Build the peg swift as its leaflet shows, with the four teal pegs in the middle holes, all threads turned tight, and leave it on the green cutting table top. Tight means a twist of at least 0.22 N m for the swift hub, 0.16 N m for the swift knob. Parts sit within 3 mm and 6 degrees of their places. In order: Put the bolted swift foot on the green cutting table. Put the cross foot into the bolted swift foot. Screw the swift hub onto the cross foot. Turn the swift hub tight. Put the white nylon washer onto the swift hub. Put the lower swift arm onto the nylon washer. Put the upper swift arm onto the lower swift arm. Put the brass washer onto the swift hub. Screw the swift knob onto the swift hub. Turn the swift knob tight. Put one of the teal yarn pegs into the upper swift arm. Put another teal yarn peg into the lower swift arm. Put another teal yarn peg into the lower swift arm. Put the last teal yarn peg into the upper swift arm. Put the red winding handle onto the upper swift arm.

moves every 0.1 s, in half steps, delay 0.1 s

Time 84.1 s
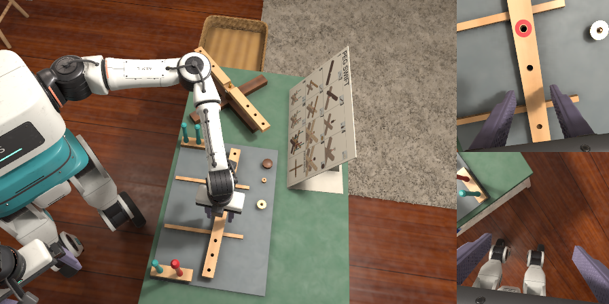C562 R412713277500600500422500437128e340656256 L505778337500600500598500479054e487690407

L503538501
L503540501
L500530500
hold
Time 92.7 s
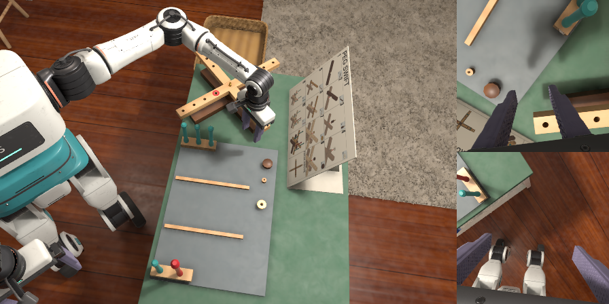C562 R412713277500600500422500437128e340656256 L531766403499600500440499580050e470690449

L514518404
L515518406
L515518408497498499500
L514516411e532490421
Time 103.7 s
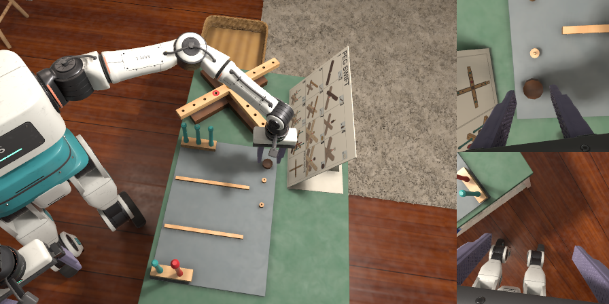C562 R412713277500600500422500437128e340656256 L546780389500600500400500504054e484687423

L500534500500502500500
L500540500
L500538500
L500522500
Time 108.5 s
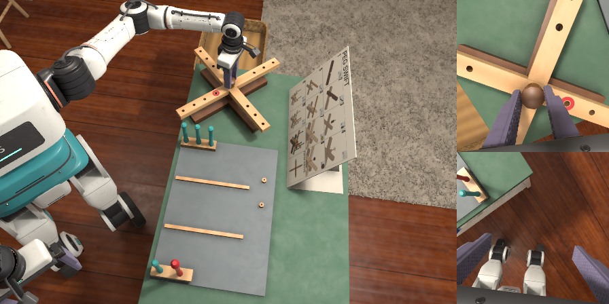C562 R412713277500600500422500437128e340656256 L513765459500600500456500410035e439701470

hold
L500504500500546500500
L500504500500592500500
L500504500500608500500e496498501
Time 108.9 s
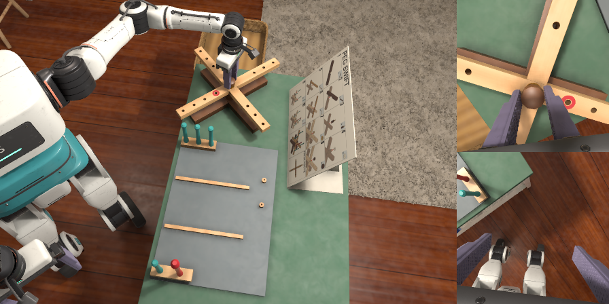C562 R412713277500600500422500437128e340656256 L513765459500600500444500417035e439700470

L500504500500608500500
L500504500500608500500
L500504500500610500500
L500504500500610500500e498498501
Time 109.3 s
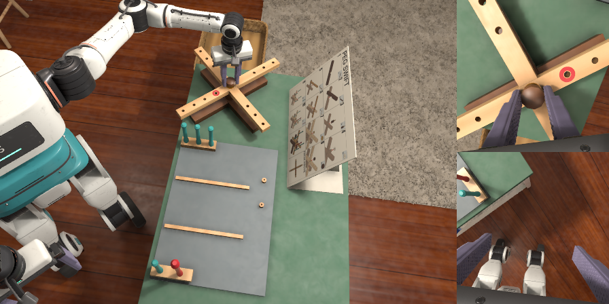C562 R412713277500600500422500437128e340656256 L513765459500600500401500484035e439699470

L500504500500610500500
L502504499500610500500
L502504499500610500500e503492501
L502504499500608500500
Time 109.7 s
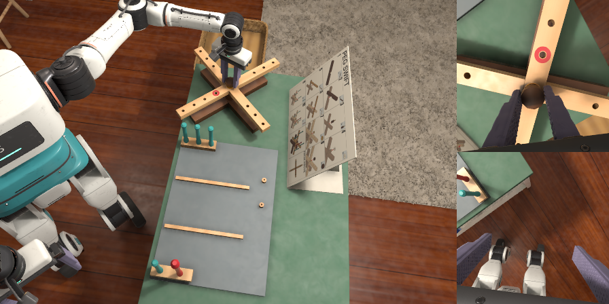C562 R412713277500600500422500437128e340656256 L513765459500600500422500563035e439697471

L502504499500608500500e500498500
L502504499500610500500
L502504499500610500500
L502504499500610500500e500498500
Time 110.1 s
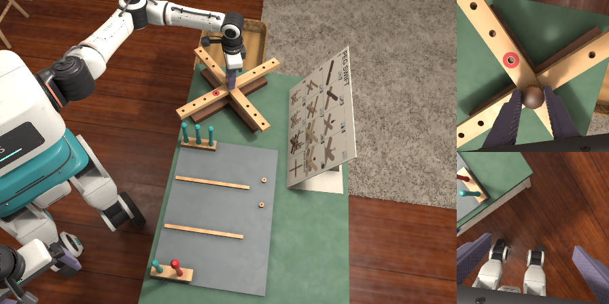C562 R412713277500600500422500437128e340656256 L513765459500600500493500600035e439696471

L502504499500610500500
L502502499500610500500
L502502499500610500500e500498500
L502502499500608500500
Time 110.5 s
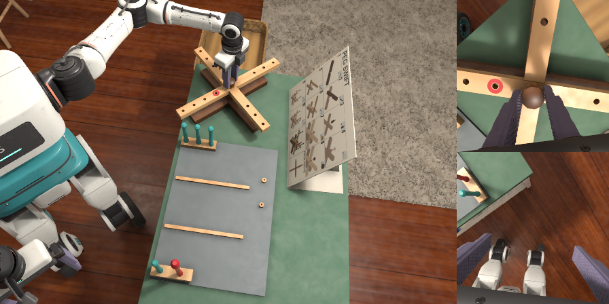C562 R412713277500600500422500437128e340656256 L513765459500600500569500572035e439694471

L502502499500608500500
L502502499500608500500e500498500
L502502499500608500500
L500502500500608500500
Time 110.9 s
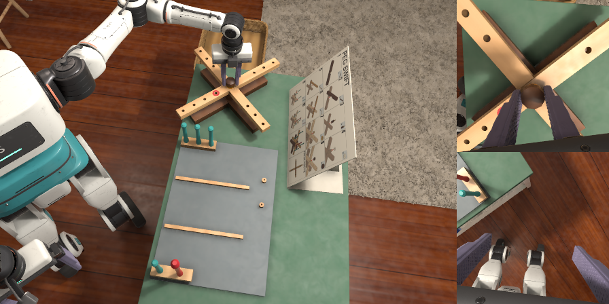C562 R412713277500600500422500437128e340656256 L513765459500600500600500497035e439694471

L500504500500608500500e498498501
L500502500500608500500
L500502500500608500500
L500502500500608500500e500500500
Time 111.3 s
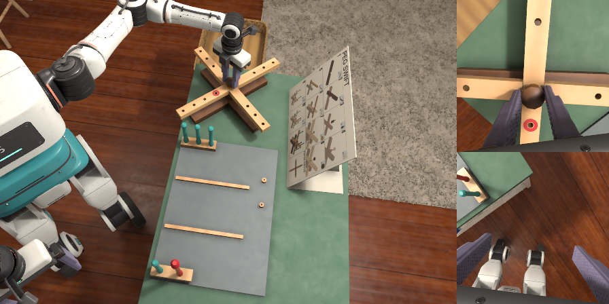C562 R412713277500600500422500437128e340656256 L513765459500600500565500424035e439693471

L500502500500600500500
L500502500500562500500
hold
hold
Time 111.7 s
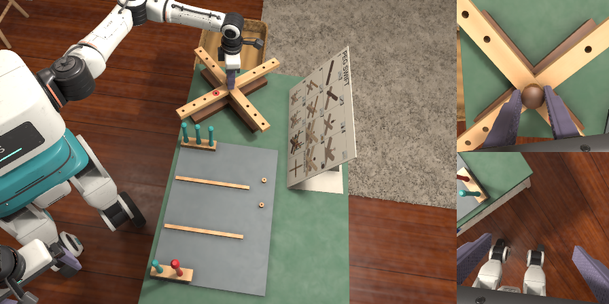C562 R412713277500600500422500437128e340656256 L513765459500600500504500400035e439692471

L500502500500500500500
hold
L500502500500500500512
hold
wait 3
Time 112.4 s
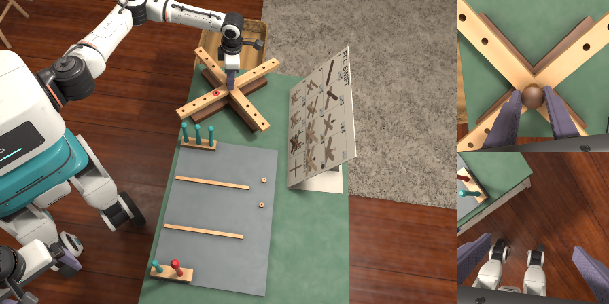C562 R412713277500600500422500437128e340656256 L513765459500600500502500400039e439692471

hold
L500500500500492500500
L500500500500454500500
L500500500500416500500e502504499
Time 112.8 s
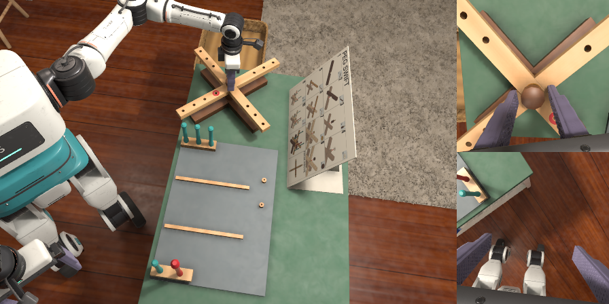C562 R412713277500600500422500437128e340656256 L513765459500600500509500400047e439692471

L500500500500400500500
L500500500500396500500e502506499
L500500500500394500500
L502500499500394500500
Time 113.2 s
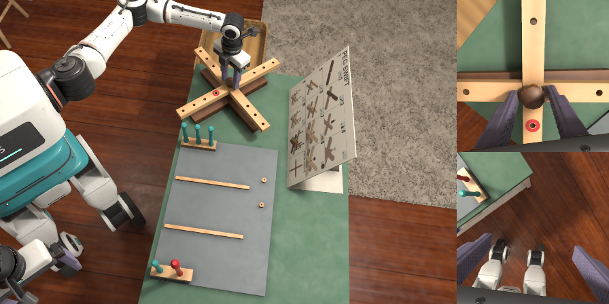C562 R412713277500600500422500437128e340656256 L513765459500600500576500435047e439693471

L500500500500396500500e502504499
L500500500500396500500
L500500500500394500500e496508499
L500500500500394500500
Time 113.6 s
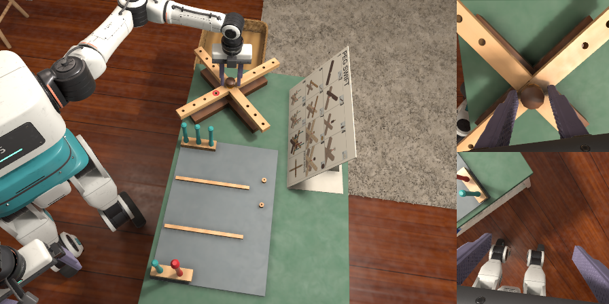C562 R412713277500600500422500437128e340656256 L513765459500600500599500510047e439694471

L500500500500396500500
L500500500500396500500e498508501
L500498500500396500500
L500498500500394500500
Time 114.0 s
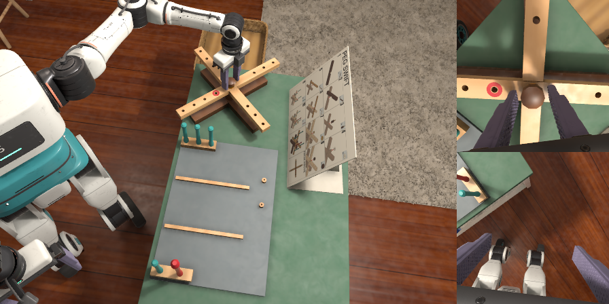C562 R412713276500600500422500437128e340656256 L513765459500600500562500579047e439695471

L500500500500394500500e504502499
L500502500498396501500
L500500500498396501500e502506499
L500500500500396500500
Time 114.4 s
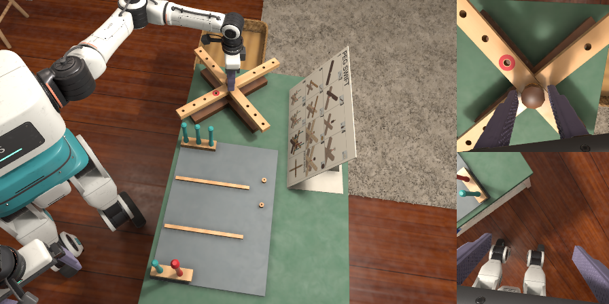C562 R412713277500600500422500437128e340656256 L513765459500600500485500599047e439696471

L500500500500396500500e497510499
L500500500500394500500
L500500500500394500500
L500500500500396500500e502506499
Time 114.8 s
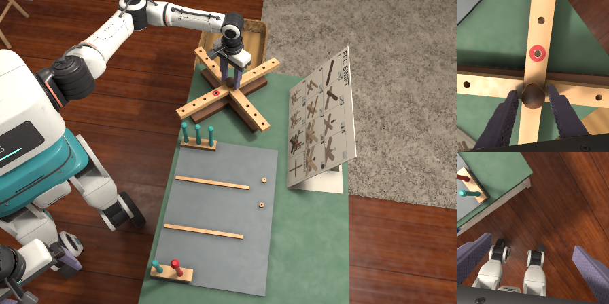C562 R412713277500600500422500437128e340656256 L513765459500600500418500558047e439697471

L500500500500396500500
L500500500500396500500e497512499
L500498500500396500500
L500500500500394500500
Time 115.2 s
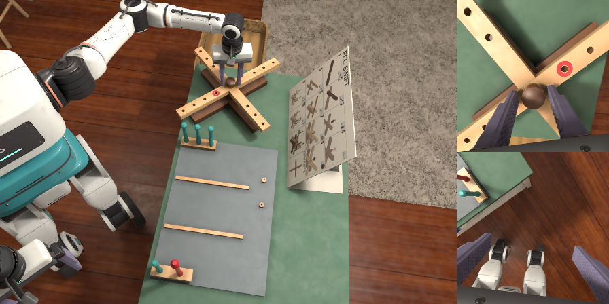C562 R412713277500600500422500437128e340656256 L513765459500600500402500481047e439699470

L500500500500394500500e499510498
L500500500500402500500
L500500500500440500500
L500500500
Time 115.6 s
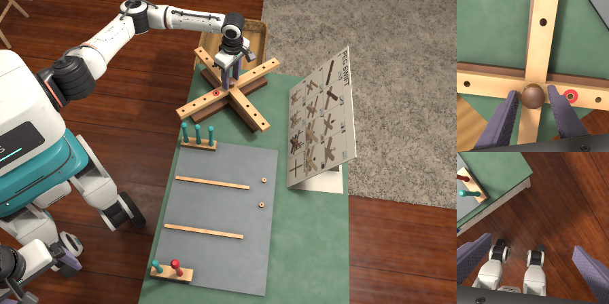C562 R412713277500600500422500437128e340656256 L513765459500600500440500420047e439700470

L500500500499498498500
hold
hold
L500500500500500500484
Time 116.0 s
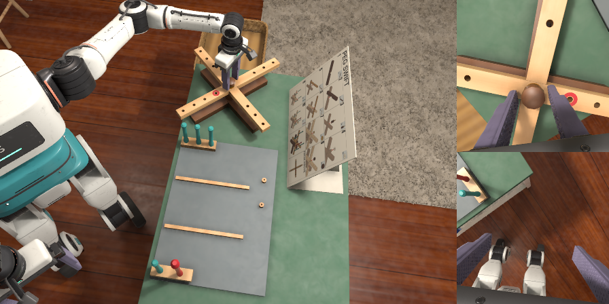C562 R412713277500600500422500437128e340656256 L513765459500600500443500418047e438701470

hold
hold
hold
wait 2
L500500500500508500496
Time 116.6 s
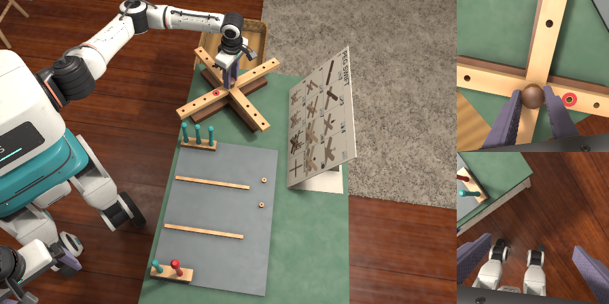C562 R412713277500600500422500437128e340656256 L513765459500600500443500418035e438701470

L500500500500546500500
L500500500500586500500
L500500500501602502500e502498499
L500500500501604502500
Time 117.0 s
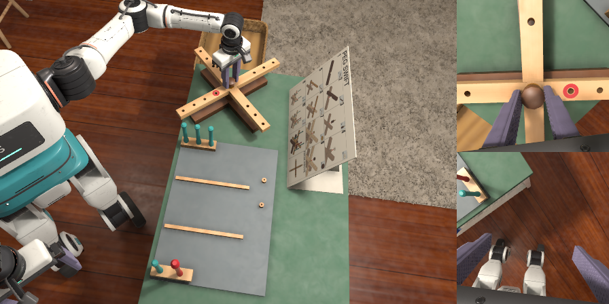C562 R412713277500600500422500437128e340656256 L513765459500600500419500442035e438699470

L500500500500604500500
L500500500500604500500
L501502502500606500500e500496500
L501502502500606500500
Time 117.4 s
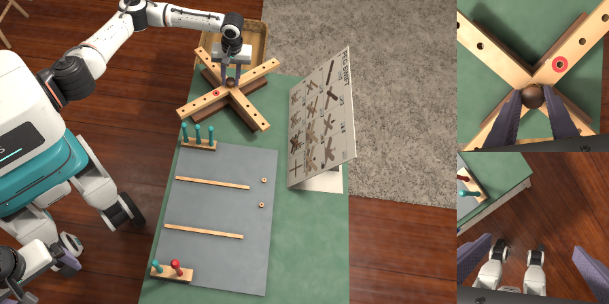C562 R412713277500600500422500437128e340656256 L513765459500600500402500518035e439698471

L501502502500604500500
L501502502500604500500e498498501
L502502499502606499500
L502502499502606499500
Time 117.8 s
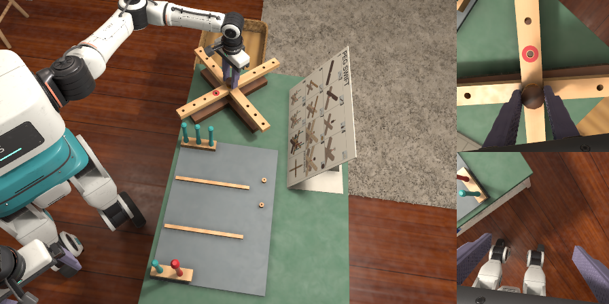C562 R412713276500600500422500437128e340656256 L513765459500600500445500583035e439697471

L502502499500604500500
L502502499500604500500e500500500
L502502499500606500500
L502502499500606500500
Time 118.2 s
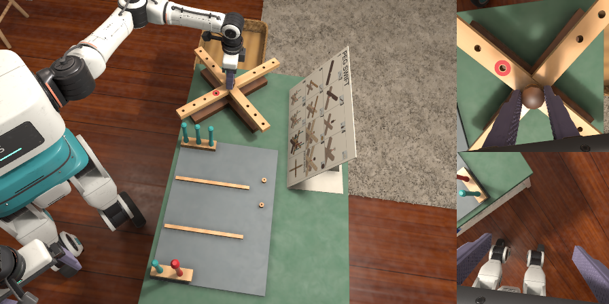C562 R412713277500600500422500437128e340656256 L513765459500600500522500598035e439695471

L502502499500606500500e498498501
L502502499500606500500
L502502499500604500500
L502502499499604498500
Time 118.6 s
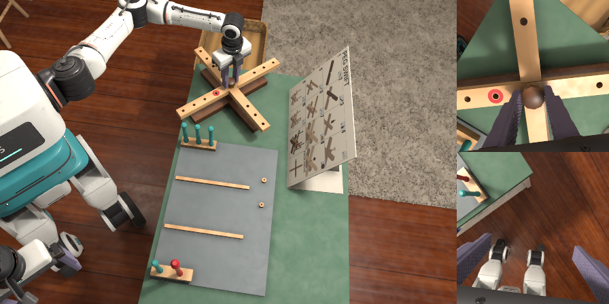C562 R412713277500600500422500437128e340656256 L513765459500600500586500551035e439695471

L502502499500606500500e500500500
L502502499500606500500
L502502499499606498500
L500502500500606500500e500498500
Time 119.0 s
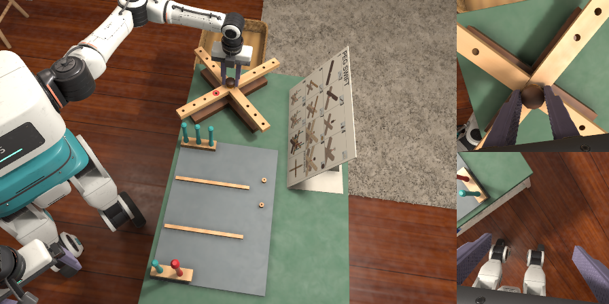C562 R412713277500600500422500437128e340656256 L513765459500600500596500473035e439693471

L500502500500604500500
L500502500500604500500
L500502500500606500500e500502500
L500502500500598500500
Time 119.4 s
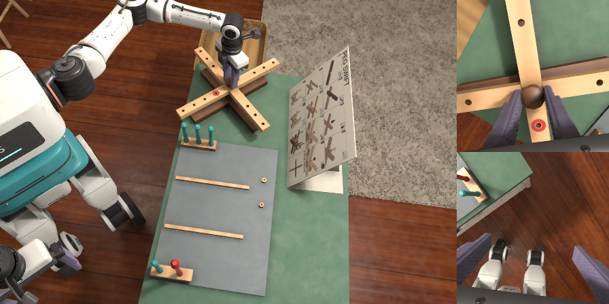C562 R412713277500600500422500437128e340656256 L513765459500600500547500412035e439692471

L500502500500560500500
hold
hold
L500502500500500500500
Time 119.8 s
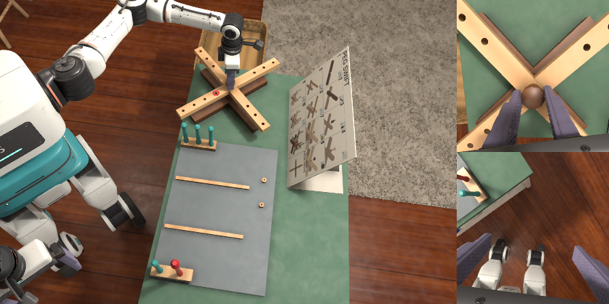C562 R412713277500600500422500437128e340656256 L513765459500600500502500400035e439692471

L500502500500500500512
hold
hold
hold
L500500500500492500500
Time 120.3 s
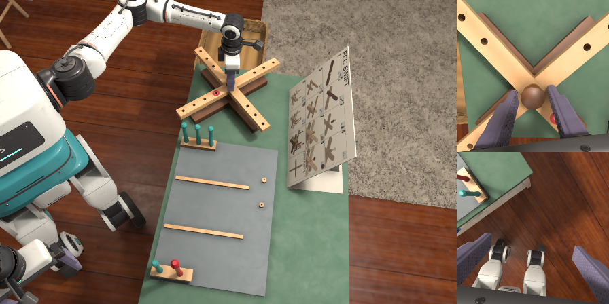C562 R412713277500600500422500437128e340656256 L513766459500600500502500400047e439692471

L500500500500456500500
L500500500500416500500e502504499
L500500500500398500500
L500500500500396500500
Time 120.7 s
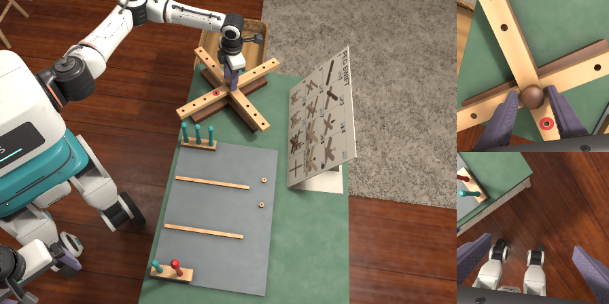C562 R412713277500600500422500437128e340656256 L513766459500600500544500410047e439693471

L500500500500396500500e502504499
L500500500500394500500
L500500500500394500500e496508499
L500500500500396500500
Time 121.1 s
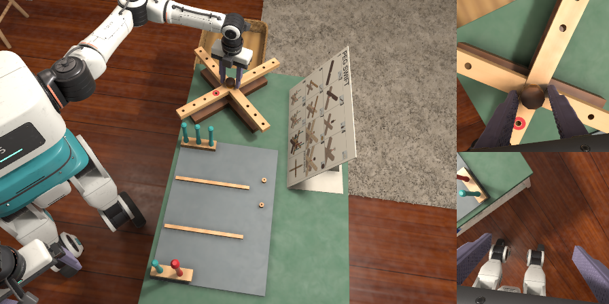C562 R412713277500600500422500437128e340657257 L513766459500600500595500470047e439693471

L500500500500396500500
L500500500500396500500e498508501
L500500500500396500500
L500500500500394500500
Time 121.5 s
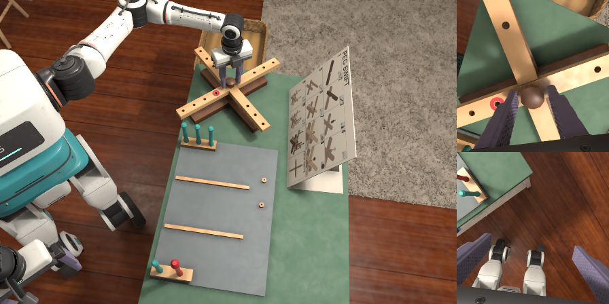C562 R412713276500600500422500437128e340656256 L513766459500600500588500548047e439694471

L500498500500394500500
L500498500500396500500e502506499
L500500500500396500500
L500500500500394500500
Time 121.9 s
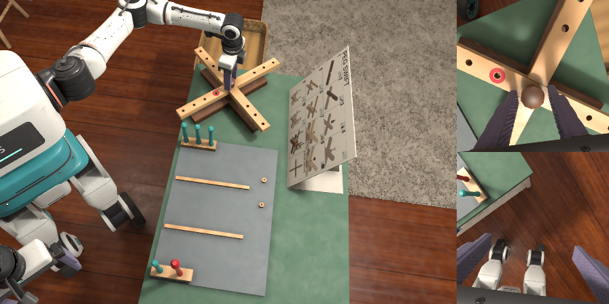C562 R412713277500600500422500437128e340656256 L513765459500600500526500597047e439695471

L500500500500394500500e497510499
L500500500498396501500
L500500500498396501500
L500500500500396500500
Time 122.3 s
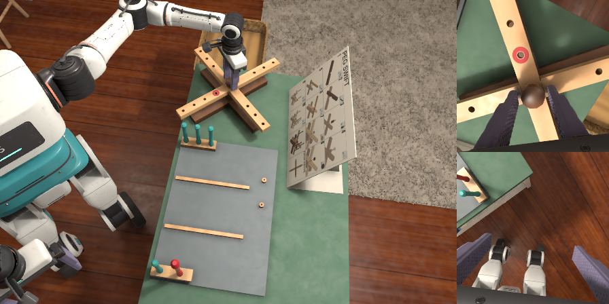C562 R412713277500600500422500437128e340656256 L513765459500600500448500585047e439697471

L500500500500396500500e502506499
L500500500500394500500
L500500500500394500500e499512498
L500500500500396500500
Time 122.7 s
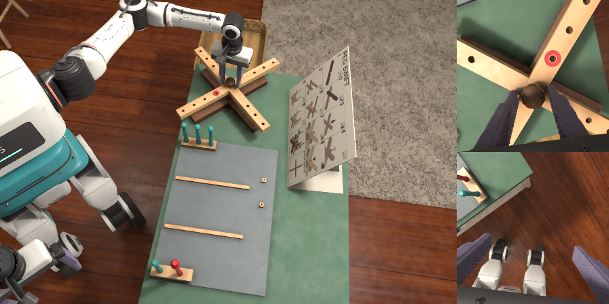C562 R412713277500600500422500437128e340656256 L513765459500600500402500521047e439697471

L500500500500396500500
L500500500500396500500e497510499
L500500500500396500500
L500500500500402500500
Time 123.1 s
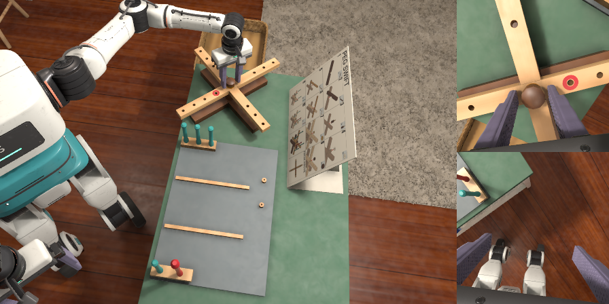C562 R412713277500600500422500437128e340656256 L513765459500600500417500445047e439699470

L500500500500440500500
L500500500500480500500
L500500500
hold
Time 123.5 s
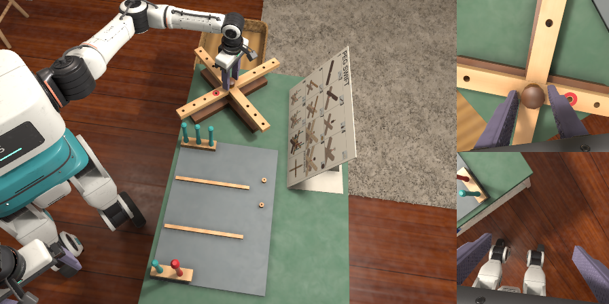C562 R412713277500600500422500437128e340656256 L513765459500600500443500418047e439700470

L500500500500500500484
hold
hold
hold
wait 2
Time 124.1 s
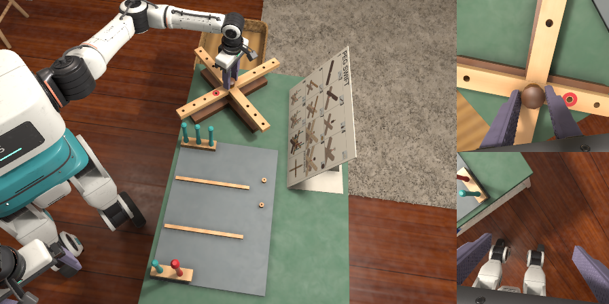C562 R412713277500600500422500437128e340656256 L513765459500600500443500418035e439700470

L500500500500508500500
L500500500500546500500
L500500500500584500500e498500501
L500500500500602500500
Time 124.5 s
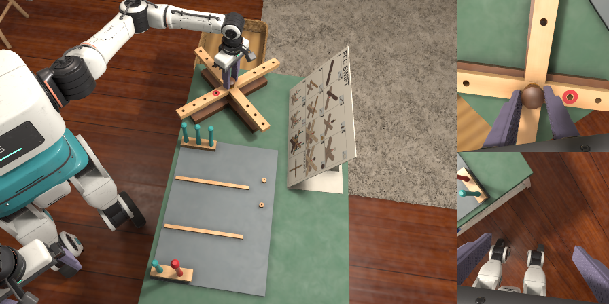C562 R412713277500600500422500437128e340656256 L513765459500600500431500428035e439699470

L500500500500604500500
L500500500500604500500
L500500500500606500500e498500501
L500500500500606500500
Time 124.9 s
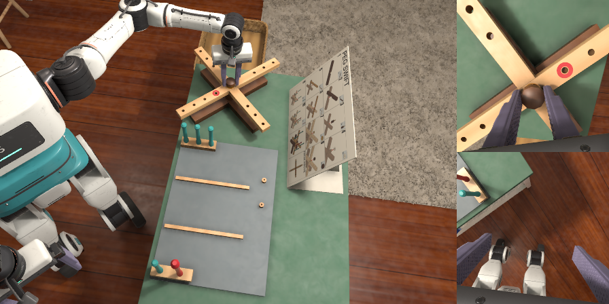C562 R412713277500600500422500437128e340656256 L513765459500600500400500498035e439698470

L500500500500604500500
L500500500500604500500
L502500499500606500500e500496500
L502502499500606500500
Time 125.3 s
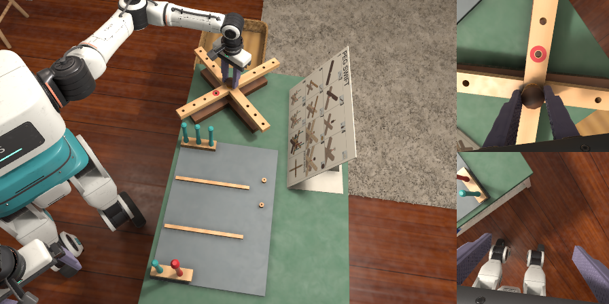C562 R412713277500600500422500437128e340656256 L513765459500600500429500571035e439696471

L502502499500604500500
L502502499500604500500e500500500
L502502499500606500500
L502502499500606500500
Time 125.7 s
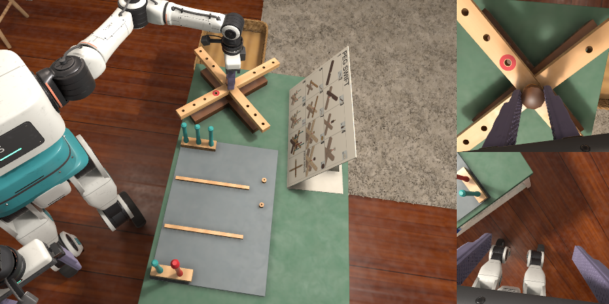C562 R412713277500600500422500437128e340656256 L513766459500600500502500600035e439696471

L502502499500606500500
L502502499500604500500e500500500
L502502499500604500500
L502502499500606500500
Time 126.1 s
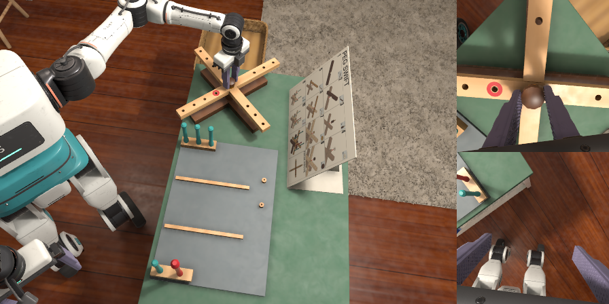C562 R412713277500600500422500437128e340656256 L513766459500600500574500567035e439695471

L502502499500606500500e500498500
L502502499500606500500
L500502500500604500500
L500502500500604500500e500500500
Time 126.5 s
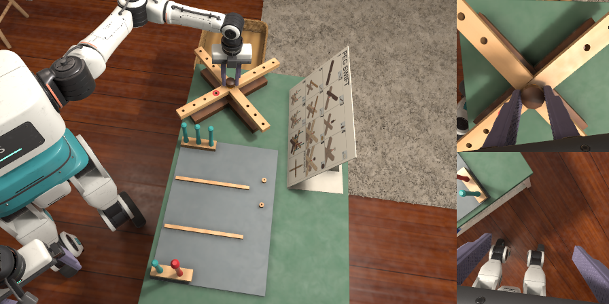C562 R412713277500600500422500437128e340656256 L513766459500600500600500493035e439694471

L500502500500606500500
L500502500500606500500
L500502500500604500500e500502500
L500502500500604500500
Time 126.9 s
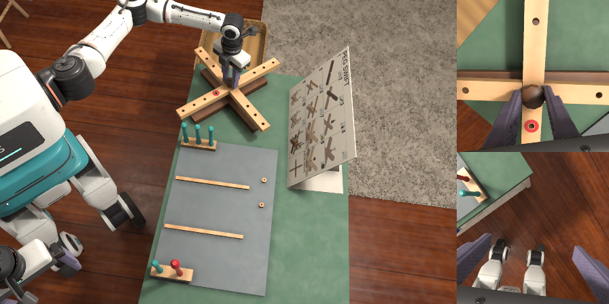C562 R412713277500600500422500437128e340656256 L513766459500600500564500423035e439693471

L500502500500598500500
L500502500500560500500
L500502500500520500500
hold
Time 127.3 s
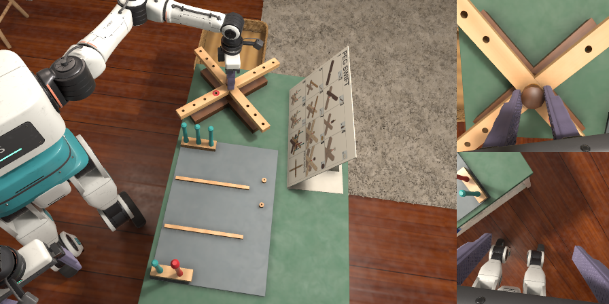C562 R412713277500600500422500437128e340656256 L513766459500600500503500400035e439692471

hold
L500502500500500500512
hold
hold
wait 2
